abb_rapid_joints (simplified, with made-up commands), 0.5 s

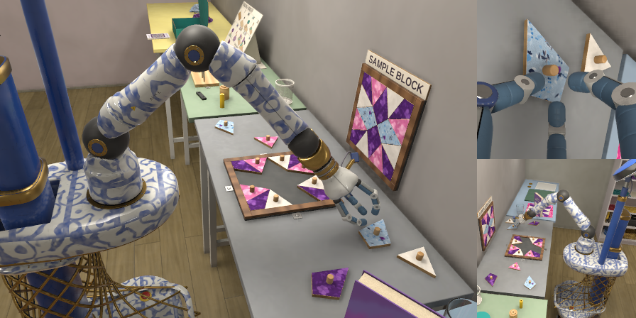R joints 21 40 2 98 74 -10 -6, 672 -264 67, 61 -39 -69, -17 -92 36, 27, tips 0 -21 147, 18 11 147, -19 11 147. Torso joints 499. Base. Camera 166 -861 685, 23 81 -55, 97 -26 2
MoveAbsJ [21.3,39.8,1.9,97.7,73.6,-10.3,-5.6], v10, fine, tool0;
g_MoveTo 26.6;
Set_thumb [0.0,-21.2,146.8];
Set_index [18.2,10.5,146.8];
Set_middle [-18.6,11.1,147.1];
Set_torso [499.4];
Set_base [0.0,0.0,0.0];

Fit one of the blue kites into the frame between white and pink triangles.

MoveAbsJ [22.1,41.1,2.6,96.5,71.9,-10.7,-4.4], v20, fine, tool0;
g_MoveTo 26.7;
Set_thumb [0.0,-21.3,146.8];
Set_index [17.4,10.2,146.3];
Set_middle [-18.8,11.1,147.0];
